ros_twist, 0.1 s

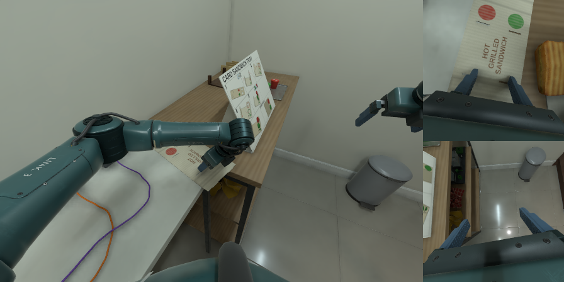R 525 -414 196, 49 -17 -85, -22 -97 7, 110. L 508 60 16, 30 42 -86, 82 -58 1, 67. Base. Head 6 40. Camera 113 9 445, 76 8 -64, 10 -99 0

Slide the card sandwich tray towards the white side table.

right_twist: {linear: {x: 0.000, y: 0.000, z: 0.000}, angular: {x: 0.00, y: 0.00, z: 0.00}}
right_gripper: {position: 0.110}
left_twist: {linear: {x: 0.004, y: -0.034, z: 0.000}, angular: {x: 0.00, y: 0.01, z: 0.09}}
left_gripper: {position: 0.067}
cmd_vel: {linear: {x: 0.000, y: 0.000}, angular: {z: 0.00}}
head: {pan: 0.00, tilt: 0.00}
